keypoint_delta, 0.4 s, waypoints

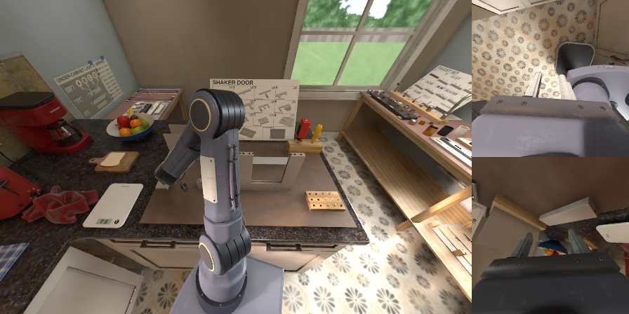R -303 563 484, -35 67 65, -66 31 -68, 73. L -314 468 -332, 0 100 0, 28 0 96, 36. Base. Head -73 45. Camera 1594, 0 70 71, 100 0 0

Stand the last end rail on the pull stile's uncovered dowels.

R442518511567518485519486545 L500500500500500500500500500 B500500500
